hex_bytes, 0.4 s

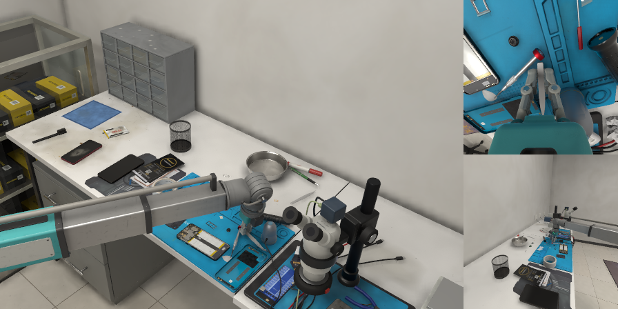R 75 990 1012, -11 98 16, 83 0 55, 8. Camera 1016, 2 58 82, 100 -3 0

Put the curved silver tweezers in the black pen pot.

86980D5F5800800800ED6
